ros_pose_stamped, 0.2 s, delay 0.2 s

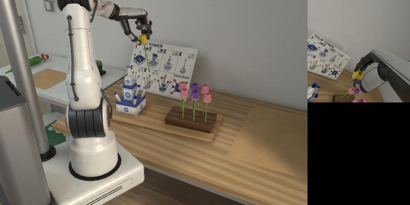R 541 392 422, 39 -11 -91, 92 11 38, 25, tips 22 42 176, 34 87 177, 9 89 178, -15 61 80, -31 59 72. Base. Camera -253 -751 850, 52 70 -49, 79 -61 -2
pose: {position: {x: 0.5408, y: 0.3923, z: 0.4220}, orientation: {x: 0.660, y: 0.722, z: 0.092, w: 0.186}}
gripper: {position: 0.0248}
thumb: {thumb_x: 0.0215, thumb_y: 0.0418, thumb_z: 0.1765}
index: {index_x: 0.0336, index_y: 0.0870, index_z: 0.1775}
middle: {middle_x: 0.0088, middle_y: 0.0888, middle_z: 0.1782}
ring: {ring_x: -0.0147, ring_y: 0.0610, ring_z: 0.0795}
little: {little_x: -0.0312, little_y: 0.0591, little_z: 0.0723}
base: {forward: 0.0000, left: 0.0000, turn_left: 0.000}

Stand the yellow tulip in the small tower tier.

pose: {position: {x: 0.5209, y: 0.4645, z: 0.4613}, orientation: {x: 0.644, y: 0.752, z: 0.060, w: 0.130}}
gripper: {position: 0.0099}
thumb: {thumb_x: 0.0218, thumb_y: 0.0548, thumb_z: 0.1734}
index: {index_x: 0.0328, index_y: 0.0819, index_z: 0.1767}
middle: {middle_x: 0.0086, middle_y: 0.0816, middle_z: 0.1758}
ring: {ring_x: -0.0151, ring_y: 0.0615, ring_z: 0.0791}
little: {little_x: -0.0305, little_y: 0.0590, little_z: 0.0723}
